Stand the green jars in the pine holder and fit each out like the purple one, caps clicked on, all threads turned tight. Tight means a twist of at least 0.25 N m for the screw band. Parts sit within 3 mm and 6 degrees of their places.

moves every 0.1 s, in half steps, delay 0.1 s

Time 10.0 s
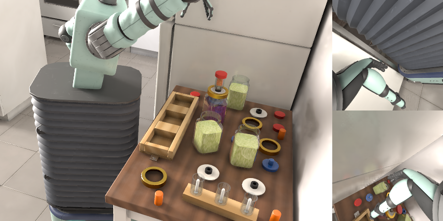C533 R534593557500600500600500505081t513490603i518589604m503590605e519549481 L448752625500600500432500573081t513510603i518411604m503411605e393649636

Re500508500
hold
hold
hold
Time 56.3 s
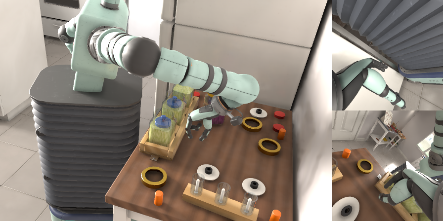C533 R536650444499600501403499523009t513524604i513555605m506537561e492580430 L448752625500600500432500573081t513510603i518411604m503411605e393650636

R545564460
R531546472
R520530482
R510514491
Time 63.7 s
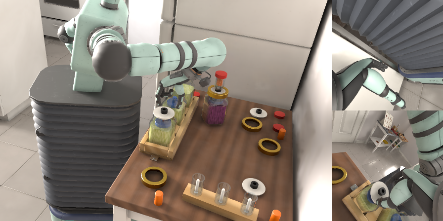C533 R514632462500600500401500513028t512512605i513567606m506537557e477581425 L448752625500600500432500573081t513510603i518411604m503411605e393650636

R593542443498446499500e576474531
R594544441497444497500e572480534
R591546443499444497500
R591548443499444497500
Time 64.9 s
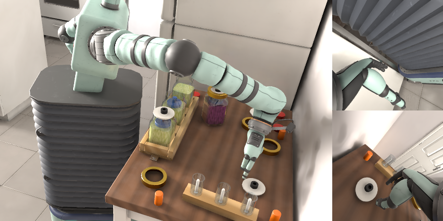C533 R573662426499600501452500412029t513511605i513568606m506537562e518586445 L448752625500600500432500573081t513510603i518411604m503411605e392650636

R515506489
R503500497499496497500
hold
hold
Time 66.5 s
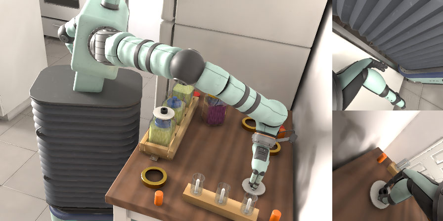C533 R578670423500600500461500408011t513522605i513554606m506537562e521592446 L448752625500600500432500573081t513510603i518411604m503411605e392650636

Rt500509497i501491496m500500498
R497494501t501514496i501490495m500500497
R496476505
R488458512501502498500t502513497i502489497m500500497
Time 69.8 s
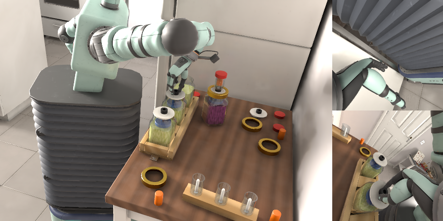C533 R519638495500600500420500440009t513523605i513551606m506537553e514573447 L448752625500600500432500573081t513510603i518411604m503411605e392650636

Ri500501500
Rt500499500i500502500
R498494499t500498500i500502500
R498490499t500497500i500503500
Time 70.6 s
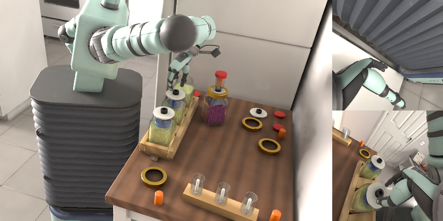C533 R519633496500600500422500437024t513513605i513563606m506537557e513571447 L448752625500600500432500573081t513510603i518411604m503411605e392650636

R528482531500456500500i500501499m499500504
R533492540500446500500t500501500m500500504
R536496543500440500500m500500502
R536496543501438498500
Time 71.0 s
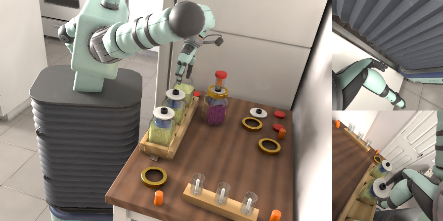C533 R526630503499600500449500414026t513513604i513566605m505537562e518565457 L448752625500600500432500573081t513510603i518411604m503411605e393650636

R537496541501440498500
R537496541501440498500
R539496542501438498500
R539496542501438498500
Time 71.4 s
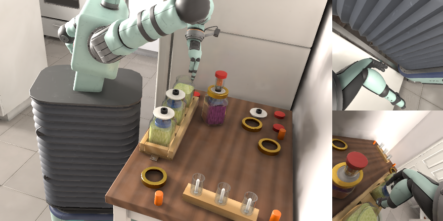C533 R534630511500600500488500401025t513513605i513566605m505537562e522559470 L448752625500600500432500573081t513510603i518411604m503411605e392650636

R537498541501440498500
R537498541502440501500
R538504540502440501500
R538516540503440499500
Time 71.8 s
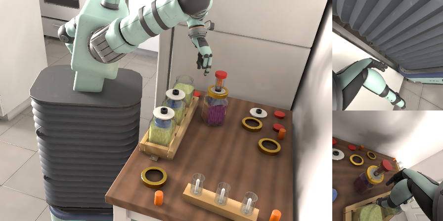C533 R544630522499600499540500408025t513513605i513566605m505537562e522556478 L448752625500600500432500573081t513510603i518411604m503411605e392650636

R537544541503440499500
R537574541503438499500
R538588540503438499500
R538588540503440499500
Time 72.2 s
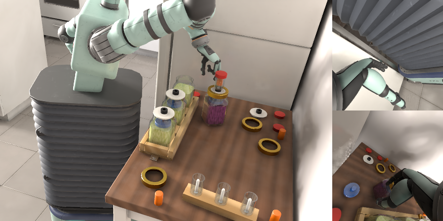C533 R553642532499600499577500437025t513513605i513566605m505537562e527561482 L448752625500600500432500573081t513510603i518411604m503411605e392650636

R532580537503446499500
R526568530503454499500
R519550521504466500500
R512532512504478500500
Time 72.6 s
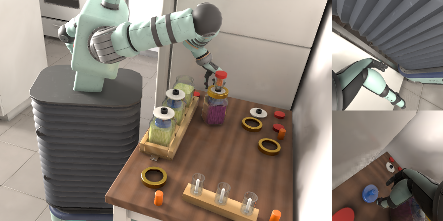C533 R560659540499600499596500471025t513513605i513566605m505537562e534573485 L448752625500600500432500573081t513510603i518411604m503411605e392650636

R505514504503490499500
hold
R498498499
hold
hold
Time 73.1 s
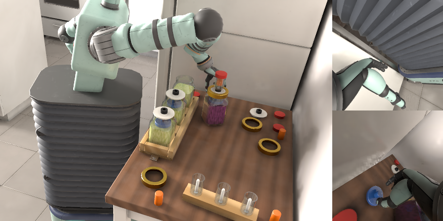C533 R561662541500600500597500477025t513513605i513566605m505537562e535576485 L448752625500600500432500573081t513510603i518411604m503411605e392650636

hold
hold
R497496497
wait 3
R499510497t500505500i500495500
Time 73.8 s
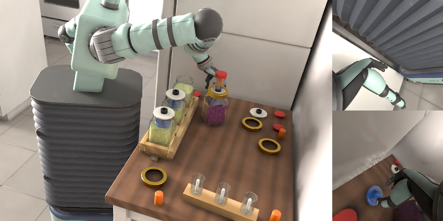C533 R561662541500600500597500477025t513513605i513566605m505537562e535576484 L448752625500600500432500573081t513510603i518411604m503411605e392650636

R499520497
R498524499t500505500
R498522499t500505500i500496500
R499512497t500504500i500496500
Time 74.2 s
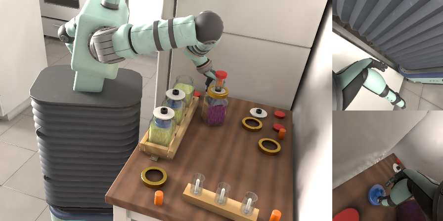C533 R561666541500600500597500477019t513517605i513561605m505537562e536579485 L448752625500600500432500573081t513510603i518411604m503411605e392650636

Rt500504500i500496500
Rt500505500i500496500
Rt500505500i500496500
R498496499t500505500i500496500
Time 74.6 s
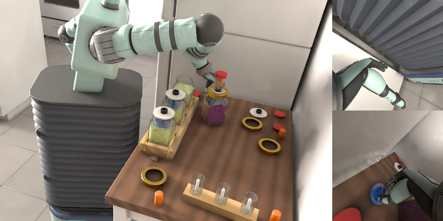C533 R561668541500600500597500477012t513522605i513557605m505537562e537580486 L448752625500600500432500573081t513510603i518411604m503411605e392650636

Rt500505500i500496500
Rt500505500i500495500
Rt500505500i500495500
Rt500502499i500498499
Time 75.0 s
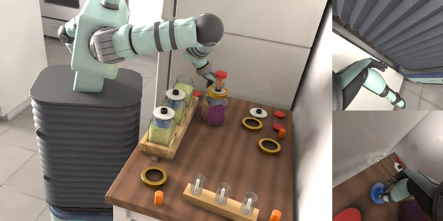C533 R561668541500600500597500477005t513527605i513553605m505537562e537580486 L448752625500600500432500573081t513510603i518411604m503411605e392650636

R498494499t501506498i501495498m500500499
R496480498t501510496i502491497m500500497
R493458495500504500500t501512496i502490497
R479430489500518500500m500500497
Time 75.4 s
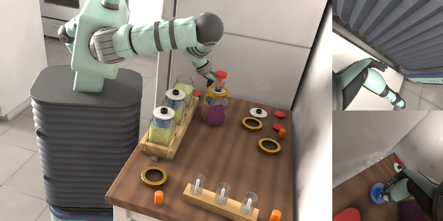C533 R561666541500600500597500477004t513528605i513552605m505537561e536579485 L448752625500600500432500573081t513510603i518411604m503411605e392650636

R462408482500532500500i501489497m500500497
R452396476500542500500t501510497
R446394473500548500500m500500497
R441404471497554501500
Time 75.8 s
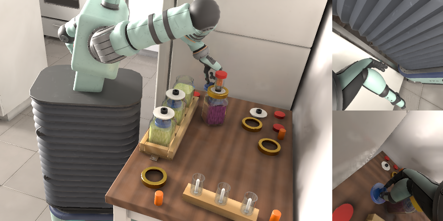C533 R554648537500600501590500457003t513529604i513552605m505537557e530566483 L448752625500600500432500573081t513510603i518411604m503411605e392650636

R437420469497558501500
R433450468499560502500m500500498
R433480468499560502500
R441494469499554502500
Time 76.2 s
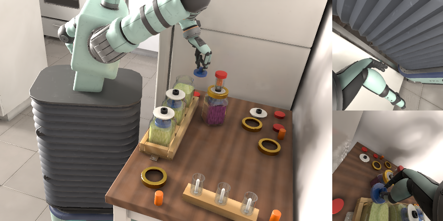C533 R541632531501600501564500423003t513529604i513552605m505537555e523555482 L448752625500600500432500573081t513510603i518411604m503411605e392650636

R450498475499546502500m500501498
R461502479497536501500
R473504487497524501500
R485502494499512502500
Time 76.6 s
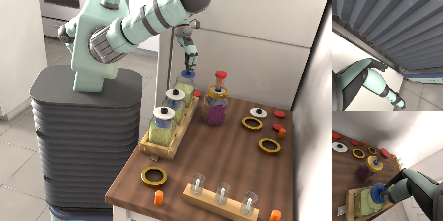C533 R530631525501600500534500406003t513529604i513552605m505538553e524556482 L448752625500600500432500573081t513510603i518411604m503411605e392650636

hold
hold
hold
R498500499
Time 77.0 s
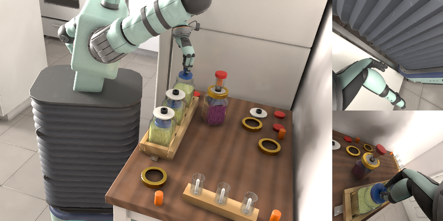C533 R529632525500600500529500404004t513529604i513552605m505538553e524557482 L448752625500600500432500573081t513510603i518411604m503411605e392650636

R497504501
R497514501
R498526499
R499534497
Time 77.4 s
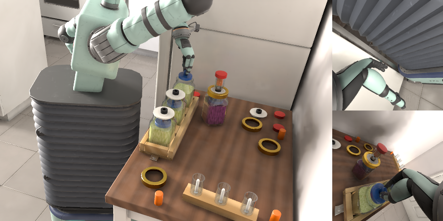C533 R528634525500600500529500404004t513529604i513552605m505538553e525558483 L448752625500600500432500573081t513510603i518411604m503411605e392650636

R497538497
R496534498
R498528499
R498516499
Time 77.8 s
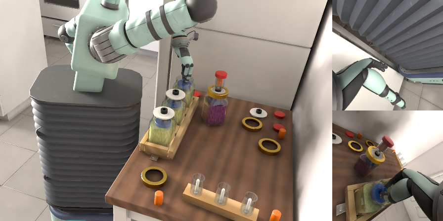C533 R528642525500600500529500404004t513529604i513552605m505538553e529564485 L448752625500600500432500573081t513510603i518411604m503411605e392650636

hold
hold
R497500497t501508498i501492498
Rt500503499i500497499
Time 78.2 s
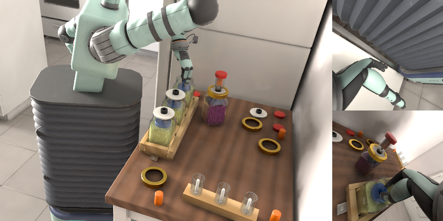C533 R528645525500600500529500404004t513529604i513552605m505538553e530565486 L448752625500600500432500573081t513510603i518411604m503411605e392650636

Rt500499500i500501500
Rt500499500i500502500
Rt500498500i500502500
R498498499i500502500
hold
R499494497
R499484497t500498500e496496494
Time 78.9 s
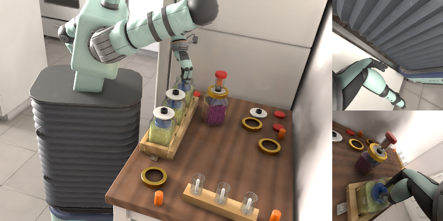C533 R528645525500600500529500404007t513527604i513554605m505538553e530565486 L448752625500600500432500573081t513510603i518411604m503411605e392650636

R498470499i499502500e491488490
R503452499501498498500i500501500m500499503
R516436498501494498500i500499500m500499506
R546440498500484500500m500499504
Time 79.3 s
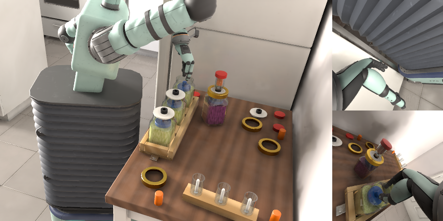C533 R530637525500600500531500405009t512525604i513556605m505537554e528562484 L448752625500600500432500573081t513510603i518411604m503411605e392650636

R579450498500474500500m500500506
R601458497500468500500
R612468497500464500500m500500504
R612494497501462498500
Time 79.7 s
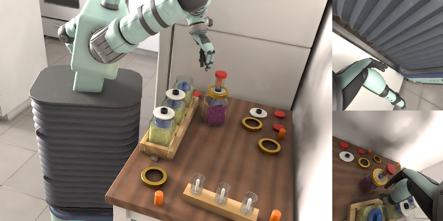C533 R548627525499600500549501413008t512525604i513555605m505537560e522555479 L448752625500600500432500573081t513510603i518411604m503411605e392650636

R608522495499462497500m500500502
R599550496499466497500
R592568497502470496500
R590578496502470496500
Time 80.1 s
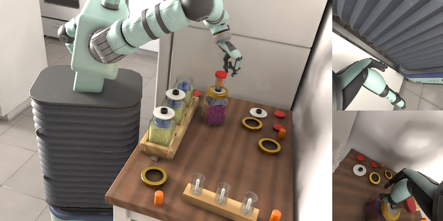C533 R571634525499600500570501429008t512525604i513554605m505536562e525560478 L448752625500600500432500573081t513510603i518411604m503411605e392650636

R588580497502470496500
R586580497501470498500
R583578498501470498500
R577570497502472496500
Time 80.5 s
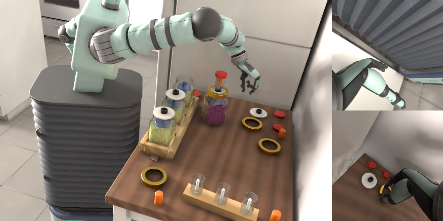C533 R589649524499600499583501444008t512525604i513554605m505537562e533574480 L448752625500600500432500573081t513510603i518411604m503411605e392650636

R564560498502476496500
R546544498501484498500
R529528499501490498500
R513514501501494498500
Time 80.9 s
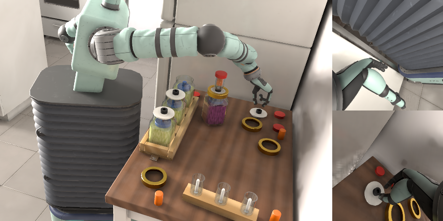C533 R604663524499600499591501459008t512525604i513554605m505537562e538587482 L448752625500600500432500573081t513510603i518411604m503411605e392650636

hold
hold
R499498497
R499500497t500497500i500503500
R498510499t500491500i500508500
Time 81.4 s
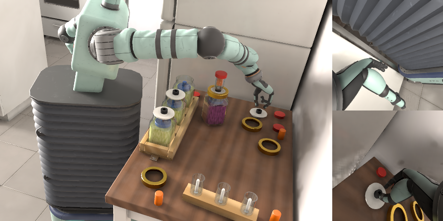C533 R605664524500600500592500461008t512525604i513554605m505537562e538589482 L448752625500600500432500573081t513510603i518411604m503411605e392650636

R498520499t500487500i500513500
R498522499
R498520499
R496512498
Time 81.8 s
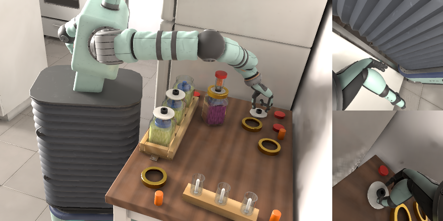C533 R605668524500600500592500461024t512514604i513565606m505537562e539591483 L448752625500600500432500573081t513510603i518411604m503411605e392650636

hold
hold
hold
Rt500504500i500497500
Rt500506500i500495500
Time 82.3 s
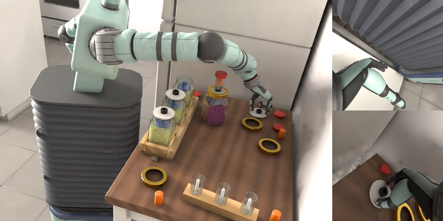C533 R605670524500600500592500461028t512512604i513568605m505537562e539592483 L448752625500600500432500573081t513510603i518411604m503411605e392650636

hold
Rt500505500i500495500
Rt500504500i500495500
Rt500504500i500495500
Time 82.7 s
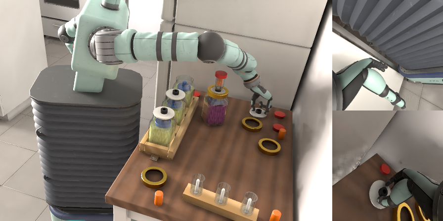C533 R605670524500600500592500461019t512518604i513563605m505537562e539592483 L448752625500600500432500573081t513510603i518411604m503411605e392650636

Rt500504500i500495500
Rt500504500i500494500
Rt500499500i500494500
Ri500494500
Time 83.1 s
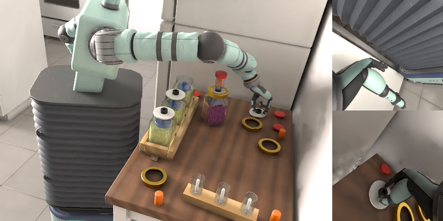C533 R605670524500600500592500461015t513520605i513558606m505537562e539592483 L448752625500600500432500573081t513510603i518411604m503411605e392650636

Ri500493500
Ri501493500
Ri501493500
R498496499i501493500
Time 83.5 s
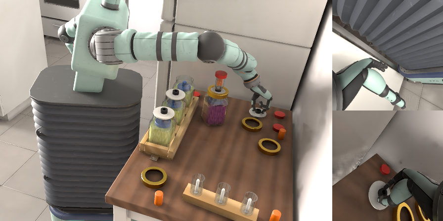C533 R605670524500600500592500461013t512518605i513551606m505537562e539592483 L448752625500600500432500573081t513510603i518411604m503411605e392650636

R496482498t500503499i500496499
R492460499502502501500t501508499i501494498m500500499
R471436501502508501500t501512498i501491496m500500497
R448416500500516500500t501514497i502489495
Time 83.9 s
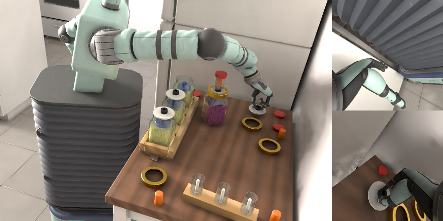C533 R604664524500600500591501459012t512518605i513548606m505537562e538589482 L448752625500600500432500573081t513510603i518411604m503411605e392650636

R433408500500522500500m500500497
R426406500500524500500t501514497i502488496m500500497
R425406499499524502500t502513497
R424406501499526502500m500500497
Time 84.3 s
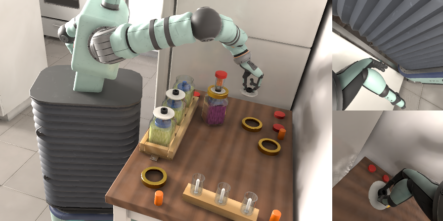C533 R589645524501600501584500445010t512520604i513549606m506537558e533574478 L448752625500600500432500573081t513510603i518411604m503411605e392650636

R424406501499526502500
R422408500499526502500
R413418501499528502500m500500498
R404434501499530502500e465454501
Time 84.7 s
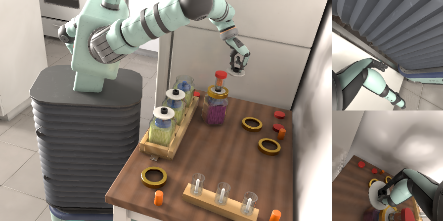C533 R573625524501600501571500430010t513520604i513549606m506537556e524559477 L448752625500600500432500573081t513510603i518411604m503411605e392650636

R393464501499534502500e474468504
R387496501499538502500m500500498e487480510
R390526500499538502500e505500515
R398546501499534502500
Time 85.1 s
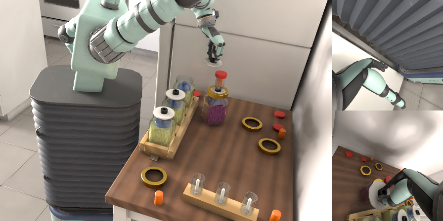C533 R549620525501600501551500414010t513520604i513549606m506537554e518551477 L448752625500600500432500573081t513510603i518411604m503411605e392650636

R411552500498528504500
R426548500499524502500
R446538499499518502500
R466526499501512503500
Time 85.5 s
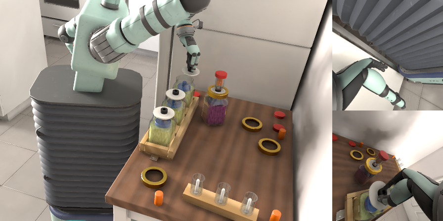C533 R532632525501600500533500406010t513520604i513549606m506537553e523556481 L448752625500600500432500573081t513510603i518411604m503411605e392650636

R483512499
hold
hold
hold
R499500493
